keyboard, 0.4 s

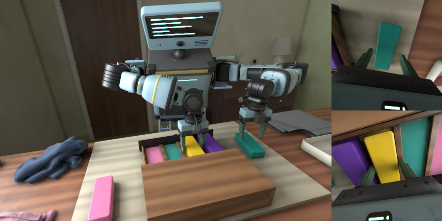R 92 415 576, 0 100 0, -98 0 -22, 68. L 351 395 623, 0 100 0, 100 0 5, 76. Base. Camera 1277, -2 39 92, 100 5 0

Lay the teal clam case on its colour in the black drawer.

R> r10 x3 L> a2 f9 s1
